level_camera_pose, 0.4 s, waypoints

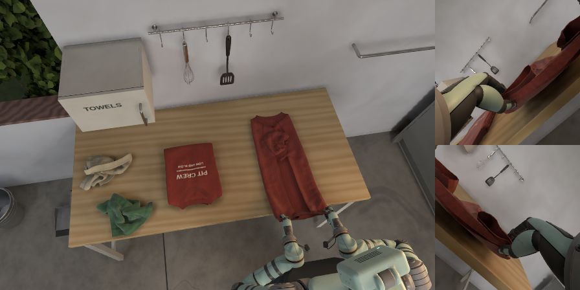R 525 1444 390, -10 80 60, -13 -60 79, 1, tips 12 32 105, 18 44 106, 3 46 107. L 317 1444 357, -9 80 59, 12 60 -79, 0, tips 13 -33 104, 18 -46 106, 4 -46 107. Base. Camera 2335, 0 89 46, 100 0 0
R631861348490580560487440579001t500500500i500500500m500500500 L579861339491580559512560421000t500500500i500500500m500500500 B500500500

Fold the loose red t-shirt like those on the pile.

R632858346491582557487443581000t506539476i497472484m502483490 L579858338492582557512557419000t505464478i496529484m501516491
